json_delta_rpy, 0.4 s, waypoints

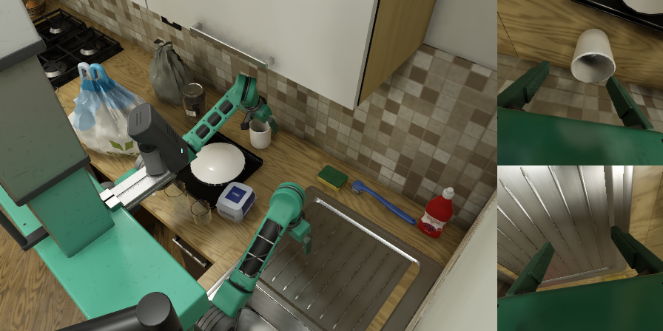R 474 -185 81, 14 0 -99, 0 100 0, 104. L 743 199 131, 37 3 -93, -7 100 0, 104. Base. Camera -60 -598 1236, 43 48 -76, 71 -71 -4

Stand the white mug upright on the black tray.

{"right": {"position": {"x": -0.4, "y": 0.1, "z": -0.2}}, "left": {"position": {"x": -13.9, "y": 23.3, "z": 1.3}, "rotation": {"roll": -0.4, "pitch": 2.9, "yaw": 0.0}}, "base": {"forward": 0.0, "left": 0.2, "turn_left": 0.0}}
